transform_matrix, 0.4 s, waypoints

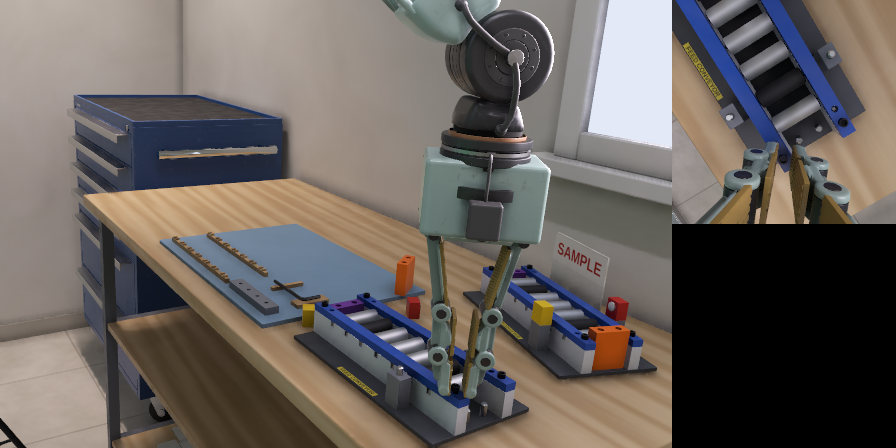R 920 -487 79, 0 0 -100, 77 -64 0, 15. Base. Camera 421 -951 429, 55 79 -27, 83 -56 6
matrix: 0.643 0.766 -0.001 0.920 0.766 -0.643 0.001 -0.487 0.000 -0.001 -1.000 0.079; gripper: 0.015
base: 0.000 0.000 0.000

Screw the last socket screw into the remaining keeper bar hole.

matrix: 0.020 1.000 -0.001 0.920 1.000 -0.020 0.000 -0.487 0.000 -0.001 -1.000 0.079
